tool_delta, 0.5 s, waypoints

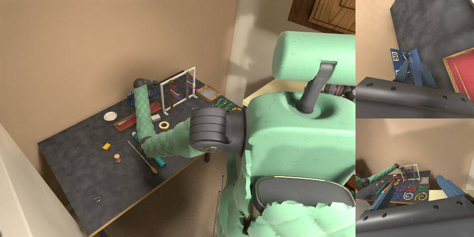R 675 799 1053, -82 9 57, 57 -1 82, 110. L -226 1106 1416, 20 72 66, 5 66 -75, 32. Base. Camera 2053, -2 70 71, 100 3 0

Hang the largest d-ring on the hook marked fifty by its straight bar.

R500501501 L479494440475494500518 B500500500
